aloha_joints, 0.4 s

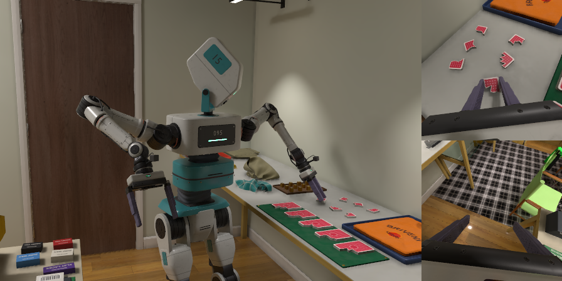R joints 31 120 -50 138 -110 32 45, 383 -419 165, 57 0 -82, 0 -100 -1, 128. L joints 61 123 -107 119 -142 18 63, 259 609 35, 51 25 -82, 44 -90 0, 43. Torso joints 385. Base. Camera 1537 -1008 664, -81 56 -17, 57 82 2
[1.057, 2.141, -1.868, 2.080, -2.475, 0.319, 1.098, 0.33, 0.534, 2.096, -0.870, 2.400, -1.917, 0.558, 0.794, 1.00, 0.385, 0.000, 0.000, 0.000]

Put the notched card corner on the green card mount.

[0.956, 2.096, -1.595, 2.214, -2.326, 0.493, 1.050, 0.26, 0.534, 2.096, -0.870, 2.400, -1.917, 0.559, 0.794, 1.00, 0.386, 0.000, 0.000, 0.000]
